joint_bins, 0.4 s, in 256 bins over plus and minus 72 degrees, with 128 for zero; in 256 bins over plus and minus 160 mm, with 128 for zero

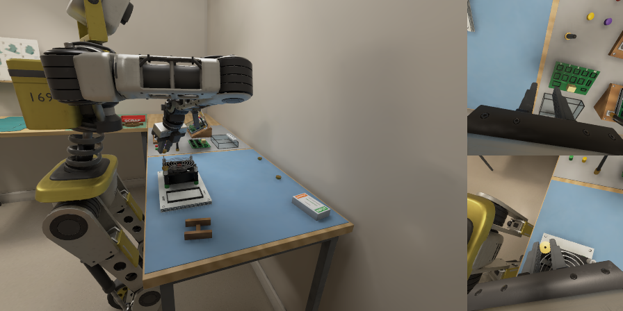R joints 93 13 -109 126 -94 43 -11, 199 78 122, -26 44 -86, 86 52 0, 19. L joints 117 82 -123 122 -96 76 -139, 372 350 152, 14 0 -99, -2 100 0, 31. Torso joints 430. Base. Camera 190 -723 399, 32 88 -36, 94 -33 5

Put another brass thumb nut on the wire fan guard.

125 127 125 127 123 127 130 0 128 128 128 128 128 128 128 72 128 128 128 128
